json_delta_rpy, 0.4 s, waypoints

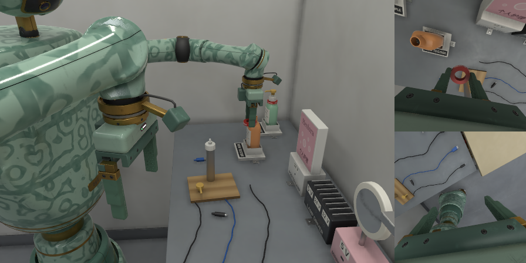R 401 -216 344, 0 0 -100, 0 -100 0, 110. L 532 367 201, -1 0 -100, 30 -96 0, 42. Base. Camera 599 -565 637, -23 86 -46, 97 25 -3

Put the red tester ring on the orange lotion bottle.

{"right": {"position": {"x": -0.1, "y": -0.1, "z": 0.1}}, "left": {"position": {"x": -8.0, "y": 96.7, "z": -4.3}, "rotation": {"roll": 0.3, "pitch": -0.3, "yaw": 28.2}, "grip": 0.29}, "base": {"forward": 0.2, "left": 0.1, "turn_left": 0.0}}
